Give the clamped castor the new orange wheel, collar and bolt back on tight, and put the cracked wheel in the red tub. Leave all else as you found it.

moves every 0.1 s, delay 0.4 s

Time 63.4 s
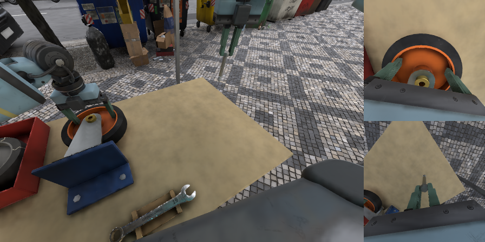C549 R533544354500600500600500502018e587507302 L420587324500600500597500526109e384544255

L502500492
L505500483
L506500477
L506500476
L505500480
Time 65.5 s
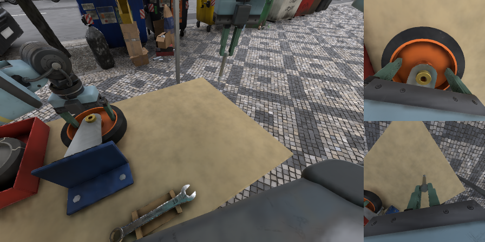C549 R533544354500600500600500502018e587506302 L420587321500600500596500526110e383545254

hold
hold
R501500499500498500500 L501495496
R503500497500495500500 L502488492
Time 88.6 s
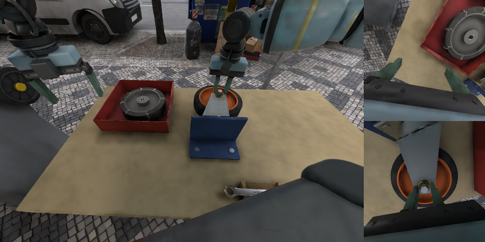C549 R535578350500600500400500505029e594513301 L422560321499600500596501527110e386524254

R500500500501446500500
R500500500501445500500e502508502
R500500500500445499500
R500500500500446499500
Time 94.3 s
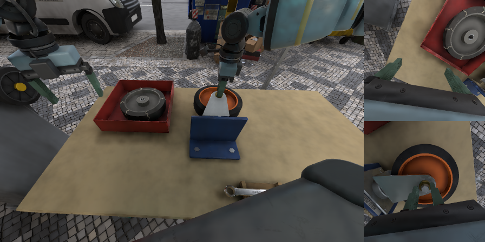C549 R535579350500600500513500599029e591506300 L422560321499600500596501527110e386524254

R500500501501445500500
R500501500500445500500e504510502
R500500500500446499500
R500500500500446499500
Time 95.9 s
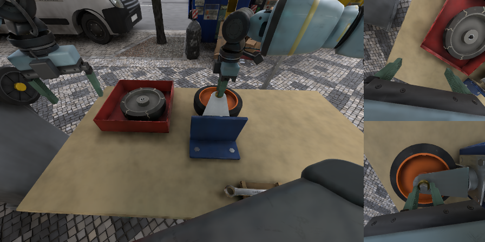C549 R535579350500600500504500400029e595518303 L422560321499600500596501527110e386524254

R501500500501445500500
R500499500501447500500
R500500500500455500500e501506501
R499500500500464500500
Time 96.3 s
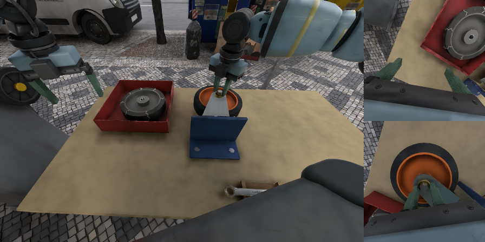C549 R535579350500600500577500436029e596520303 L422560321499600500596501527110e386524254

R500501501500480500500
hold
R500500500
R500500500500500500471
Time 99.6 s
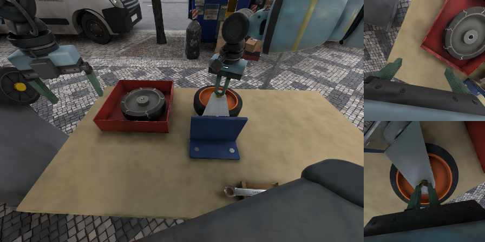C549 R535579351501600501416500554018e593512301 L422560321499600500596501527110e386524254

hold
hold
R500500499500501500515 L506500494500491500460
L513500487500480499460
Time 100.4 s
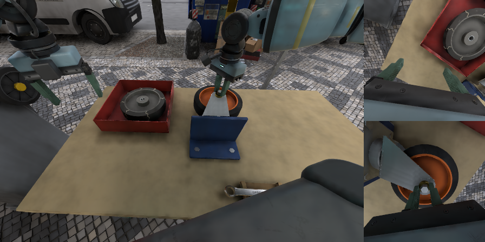C549 R535579350501600500446500584032e592509301 L424560319499600500593500536094e385524254

R500490500 L527500473499457499500e500491497
R500479500 L528500473499458500500e501491498
R499469500 L528500473499458500500e504489500
R498465500 L528500474500457500500
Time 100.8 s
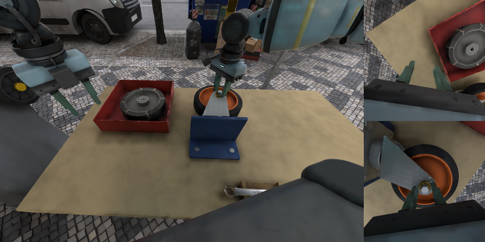C549 R535579350500600500446500584041e592509301 L435560309500600501561500580048e384524252

R496471500 L527500474500457500500
R495480500e497495498 L528500474500458499500
R497490500 L529503473500461499500
L530507472500464500500e512486504
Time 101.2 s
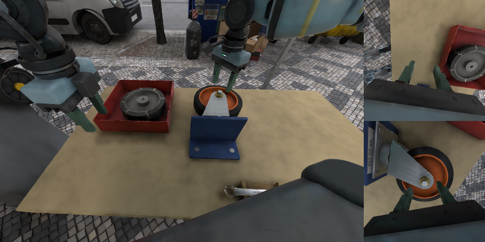C549 R535569350500600500446501584061e592506299 L447560297500600500501500600048e384519251

L529513472499473500500e513489506
L527517474499483499500e513494508
R500500500 L520516481500491499500
L513512488
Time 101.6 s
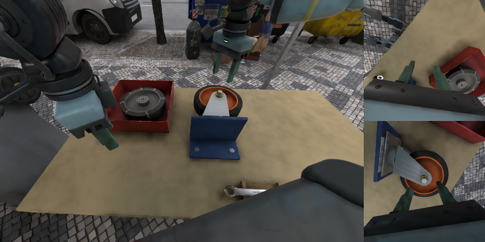C549 R533561350500600500446501584061e590503299 L459561285500600501444499583048e388514252

L507507494
hold
hold
hold
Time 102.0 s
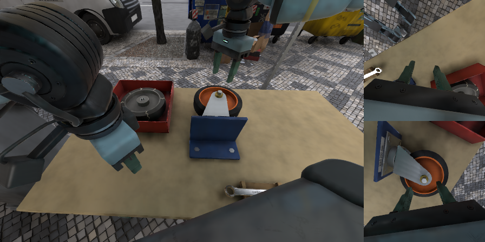C549 R533561350500600500446501584061e590503299 L469568275500600500426500568048e393511255

hold
hold
R501500500 L500501501
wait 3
B500500497
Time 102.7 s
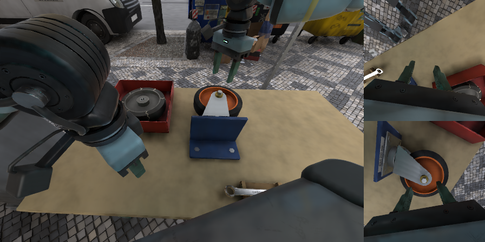C549 R533561350500600500446501584061e590503299 L471569274500600500426500568048e394511256

B499500490
B499499480
B498499470
B498500460
L501500500 B497500450
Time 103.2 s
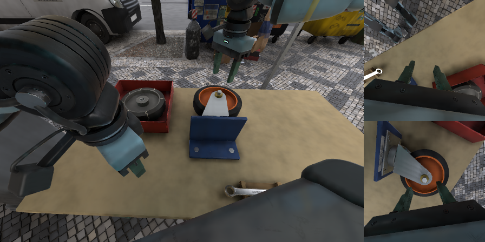C549 R534561350500600500446501584061e590503299 L471569274500600500426500568048e394511256

B497500442
B496500436
B496500431
B496500426
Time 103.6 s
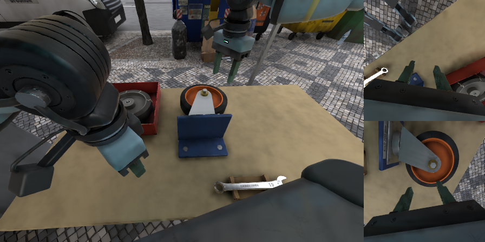C549 R534561350500600500447501584061e588503300 L471569274500600500426500568048e393511254

B496500423
B495499421
B495499422
B496500423
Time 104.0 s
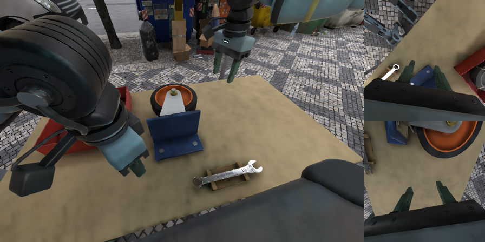C549 R534561350500600500446501584061e587503301 L471569274500600500426500568048e393511254

B496500426
B496500431
B496500436
B497500443
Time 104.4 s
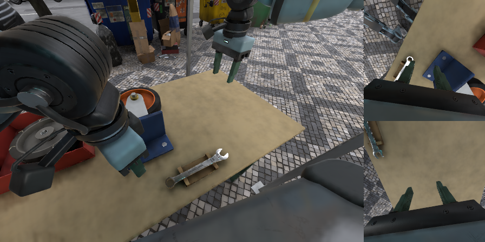C549 R534561350500600500446500584061e587503301 L471569274500600500426500568048e392511253

B497500451
B498500460
B499500470
B499500480
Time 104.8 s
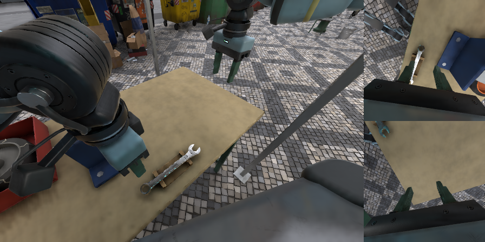C549 R534561350500600500446500584061e588503301 L471569274500600500426500568048e393511254

B499499490
hold
hold
hold
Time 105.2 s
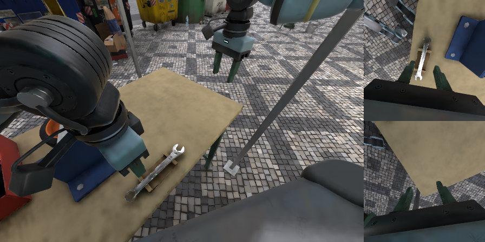C549 R534561350500600500446500584061e590503299 L471569274500600500426500568048e394511256

hold
hold
L501509501
L501520502
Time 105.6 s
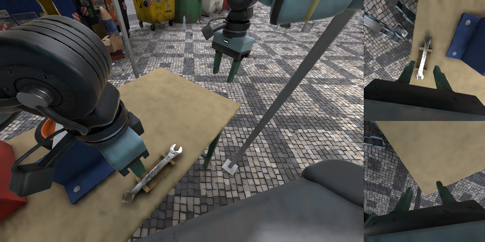C549 R534561350500600500446501584061e590503298 L471569274500600500426500568048e394511256

L501530503
L502537503
L502540503
L501539502e505518508
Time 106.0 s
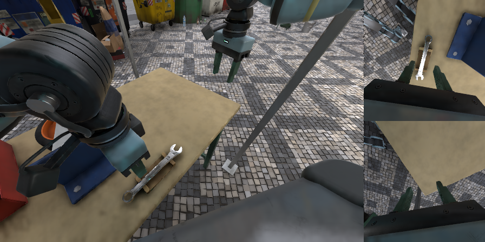C549 R534561350500600500446501584061e590503299 L471572274500600500426500568048e394512257

L501536501
L501532501500500500500
L500527501
L500520500
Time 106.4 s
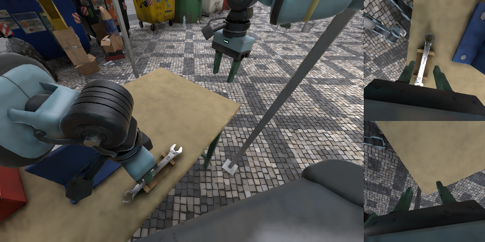C549 R534561350500600500446501584061e590503299 L472588276500600500426500568048e395521261

L500510499
L500503500
hold
L500500500500500500460
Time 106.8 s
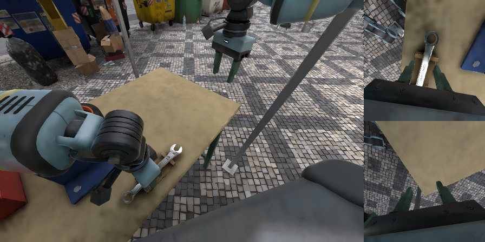C549 R534561350500600500446501584061e590503298 L472601276500600500426500568048e397528263

L500499500500500500460
L500499500500500500460
L500500500
hold
L500500500500500500461
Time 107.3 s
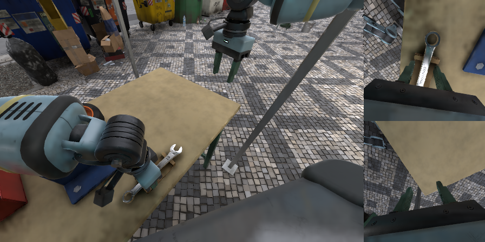C549 R534561350500600500446501584061e590503298 L472603276500600500426500568048e397530264

hold
hold
hold
hold
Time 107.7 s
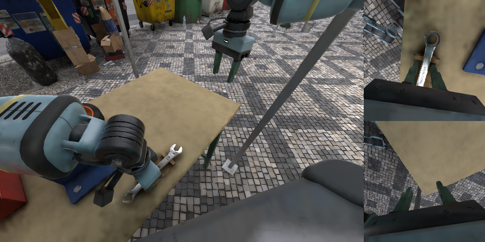C549 R534561350500600500446501584061e590503298 L472603276500600500426500568024e397530264

hold
hold
L499500500
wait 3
L500487500
L499474500
L495464502
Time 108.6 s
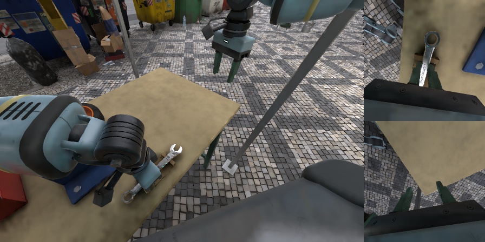C549 R534561350500600500446501584061e590503298 L472603276500600500426500568018e397530264

L490458506e490475487
L483455511
L476455513
L469458512500498500500
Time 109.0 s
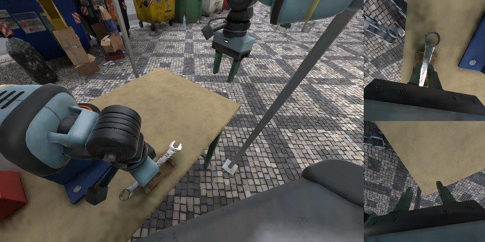C549 R534561350500600499446501584061e590503298 L471596276500600500427500568018e396527263

L462465510500494500500
L454477505500490500500
L448489501500488500500e469500464
L446496498500486500500
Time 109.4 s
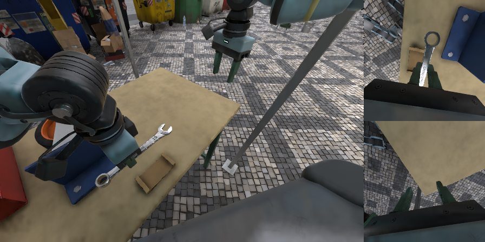C549 R534561350500600500446501584061e590503298 L463576281500600500426500568018e390517256

L446499496500485501500
L446500496500485501500
L446500497500485500500
L446502497500485500500e482510464
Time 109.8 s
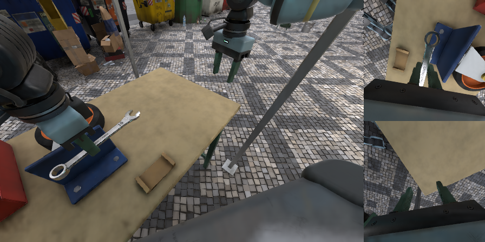C549 R534561350500600500446501584061e591503298 L442568283501600500417501555018e378516242

L447504496500487501500e485508465
L450508497501490501500
L455512498501493500500
L465514498
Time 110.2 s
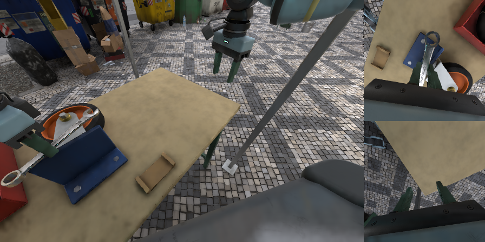C549 R534561350500600500446501584061e590503298 L418568281501600499406501534018e366521226

L477512498500499501500
L489506499
hold
hold
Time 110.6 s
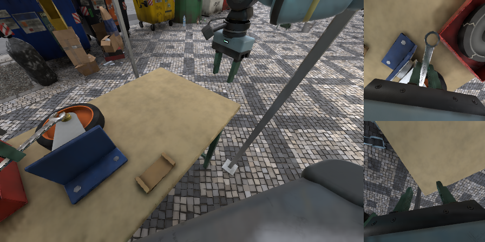C549 R534561350500600500446501584061e591503299 L396572280501600500402501521018e361526212

hold
L505504501501498499500
L510508503501495499500
L508509505500496500500
L503509506
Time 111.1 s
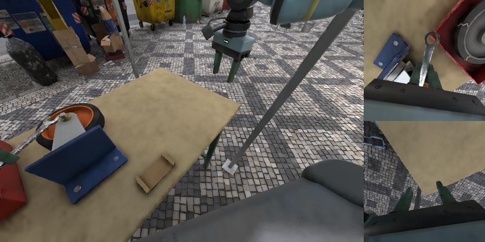C549 R534561350500600500446501584061e590503298 L392575280500600500402500521018e360528209

L500505507
L499501509
L499499510
L500500510501500500500
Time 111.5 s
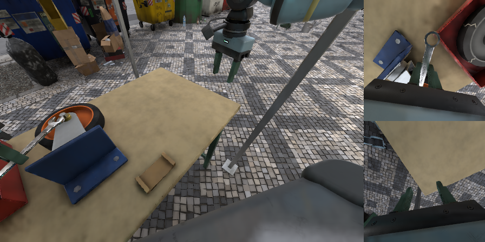C549 R534561350500600500446501584061e590503299 L395577281500600500401500516018e360529211

L499500509
L499499510
L500499507
hold
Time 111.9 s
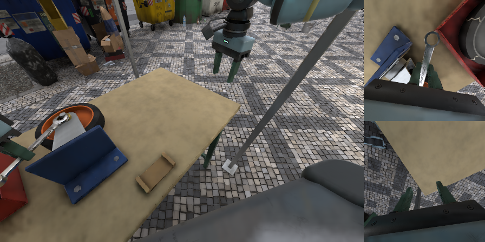C549 R534561350500600500446501584061e590503299 L395579285500600500401500516018e361529214

hold
L496499502501503500500
L492499503501507500500
L485499505501512500500e500497498
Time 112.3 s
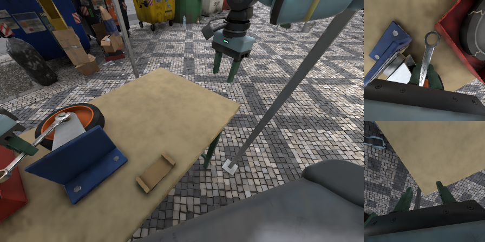C549 R534561350500600500446501584061e590503298 L394579287500600500401500516018e362529217

L480499507501516500500
L479499509501517500500
L479500511501517500500
L479500513501517500500
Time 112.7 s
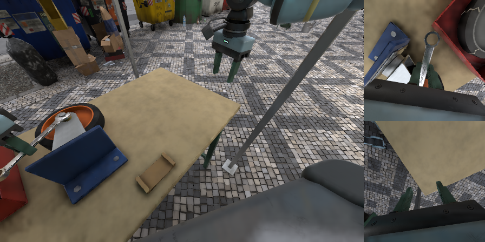C549 R534561350500600500446501584061e590503299 L392579288500600500402500521018e361529216

L479500514502517500500
L480501516502516500500
L480501518502516501500
L481500520502516501500
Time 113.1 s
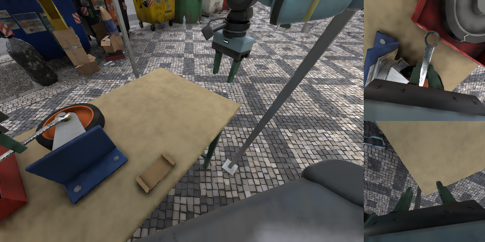C549 R534561350500600500446501584061e590503299 L384579291501600499411501545018e361529217

L482500521502516501500
L483500523502516501500
L483499525502516502500
L485499527503516502500
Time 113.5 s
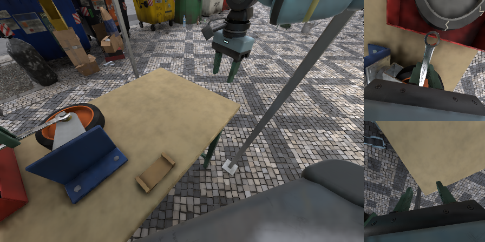C549 R534561350500600500446500584061e590503299 L377579296501600499426502567018e362530220

L486499529504516501500
L488499530504516501500
L489499531504516501500
L491499533504516501500e514497523
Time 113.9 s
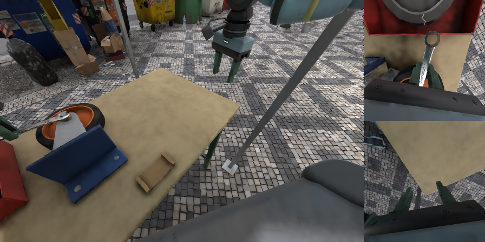C549 R534561350500600500446500584061e590504299 L371579303502600498447503584018e364530227

L493499534504516502500e516496525
L495499536505516502500
L497499536506515501500
L498499533506512501500
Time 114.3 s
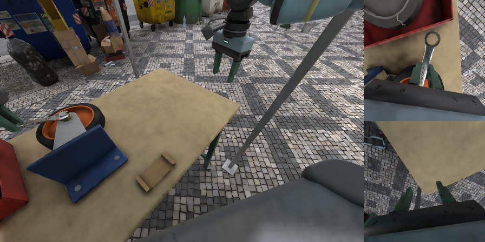C549 R534561350500600500446500584061e590504299 L367579311502600497471504595018e368530235

L499499529506508501500
L500499524506504501500
L500499521
hold
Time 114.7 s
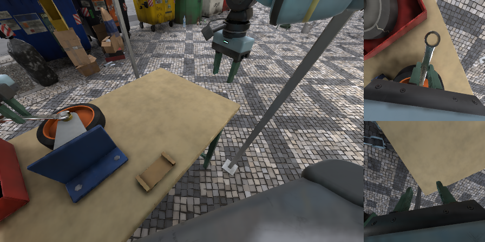C549 R534561351500600500446500584061e590504300 L366579319501600496495504600018e375530245

hold
L500499514506499501500
L500499508506497501500
L500499502505496501500
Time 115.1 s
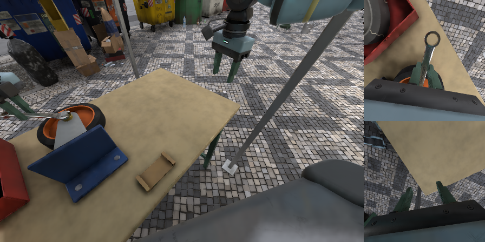C549 R534561351500600500446500584061e590504300 L366580322501600495503505600018e378530249

L499499497504495501500
L494499495
L487499494
L483499495
